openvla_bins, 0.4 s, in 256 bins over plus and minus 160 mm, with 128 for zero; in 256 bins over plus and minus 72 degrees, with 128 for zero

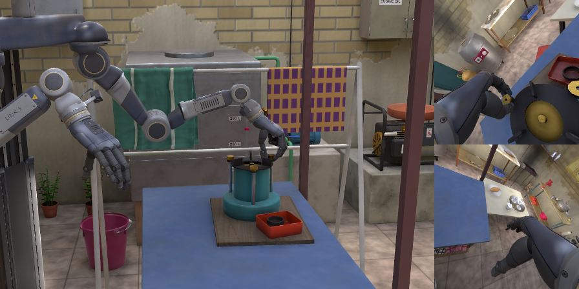R -252 77 1289, 0 97 26, 88 12 -46, 96, tips 15 -12 123, 21 106 124, 4 106 125, -13 107 122, -28 104 102. L 185 38 1934, 0 96 26, -99 -4 14, 17, tips 15 -30 124, 23 -61 125, 7 -64 125, -10 -40 60, -21 -39 55. Base. Camera 735, -1 -97 -26

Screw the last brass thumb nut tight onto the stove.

128 128 128 128 128 128 255 128 128 128 128 128 128 128 128 128 128 128 128 128 128 128 128 128 128 128 196 146 7 128 130 129 129 126 129 128 126 129 128 127 127 128 127 127 128 128 128
